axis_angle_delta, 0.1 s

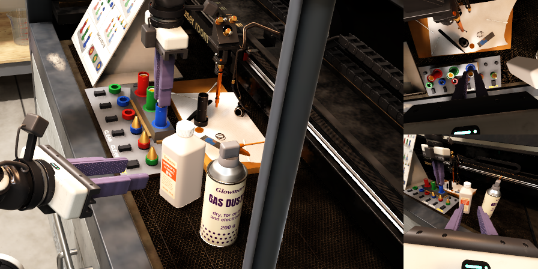R 472 -70 141, 64 67 -37, 72 -69 0, 41. L 501 234 104, 0 0 -100, 39 -92 0, 19. Base. Camera 559 -793 726, 2 82 -57, 100 3 8

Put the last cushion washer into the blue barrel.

right position: 0.0 0.0 0.0; rotation: -0.32 0.89 0.34 0.1
left position: 0.0 0.0 -0.5; rotation: -0.25 -0.96 -0.08 0.1; gripper: 1.4
